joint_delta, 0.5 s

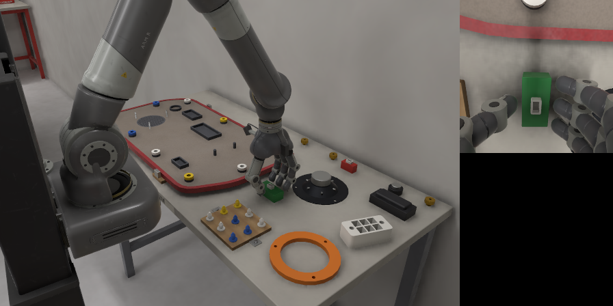R joints 4 23 3 124 -11 34 -13, 507 -6 900, 5 0 -100, 99 9 5, 44, tips 0 -36 176, 30 32 178, 0 32 178, -30 32 178. Torso joints 762. Base. Camera -54 -757 1516, 43 76 -48, 86 -51 -2

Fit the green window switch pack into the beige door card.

R499509499501503488504474t500511498i500491500m500491500r500491500 B500500500
